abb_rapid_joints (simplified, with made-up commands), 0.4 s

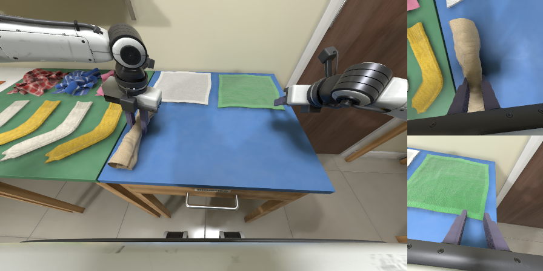R joints 78 67 -77 121 -132 70 62, 561 -297 853, 70 -3 -71, -5 -100 0, 39. L joints 112 35 -112 103 98 -91 60, 452 218 827, 1 27 -96, -6 -96 -27, 24. Torso joints 218. Base. Head 0 52. Camera 146 0 1181, 62 0 -78, 0 -100 0
T_ROB_R: MoveAbsJ [77.6,66.8,-76.9,121.5,-132.0,70.4,62.1], v10, fine, tool0;
T_ROB_R: g_MoveTo 39.0;
T_ROB_L: MoveAbsJ [112.1,34.6,-112.0,102.9,98.3,-91.3,60.3], v10, fine, tool0;
T_ROB_L: g_MoveTo 23.8;
Set_torso [218.5];
Set_base [0.0,0.0,0.0];
Set_head [0.1,51.6];

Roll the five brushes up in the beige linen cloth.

T_ROB_R: MoveAbsJ [77.6,66.8,-76.9,121.5,-132.0,70.5,62.1], v10, fine, tool0;
T_ROB_L: MoveAbsJ [110.5,42.0,-109.5,104.2,99.9,-86.6,55.4], v80, fine, tool0;
T_ROB_L: g_MoveTo 18.6;
Set_head [0.2,51.6];
